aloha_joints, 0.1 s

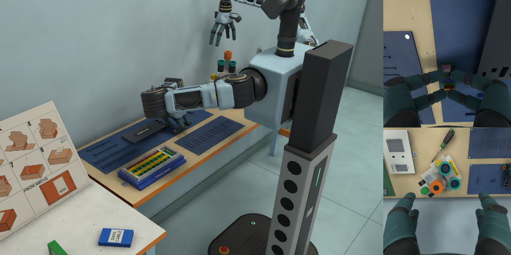R joints 123 45 -106 82 -68 101 126, 511 -256 317, 0 0 -100, 0 100 0, 112, tips 19 -66 131, 19 66 131, -19 66 131, -19 -66 131. L joints 75 43 -95 104 -101 70 61, 445 118 12, 1 -16 -99, 100 -2 1, 9, tips 18 13 109, 19 -13 108, -19 -8 108, -19 8 108. Torso joints 633. Base. Camera -564 1216 901, 56 -66 -51, -75 -66 3
[1.317, 0.757, -1.663, 1.820, -1.756, 1.215, 1.063, 0.08, 0.018, 0.013, 0.109, 0.019, -0.013, 0.108, -0.019, -0.008, 0.108, -0.019, 0.008, 0.108, 2.151, 0.781, -1.848, 1.430, -1.188, 1.765, 2.200, 1.00, 0.019, -0.066, 0.131, 0.019, 0.066, 0.131, -0.019, 0.066, 0.131, -0.019, -0.066, 0.131, 0.633, 0.000, 0.000, 0.000]

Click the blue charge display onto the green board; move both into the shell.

[1.363, 0.644, -1.640, 1.697, -1.665, 1.297, 0.749, 0.21, 0.018, 0.020, 0.109, 0.019, -0.020, 0.108, -0.019, -0.019, 0.109, -0.019, 0.019, 0.109, 2.150, 0.781, -1.849, 1.428, -1.188, 1.764, 2.198, 1.00, 0.019, -0.066, 0.131, 0.019, 0.066, 0.131, -0.019, 0.066, 0.131, -0.019, -0.066, 0.131, 0.633, 0.000, 0.000, 0.000]
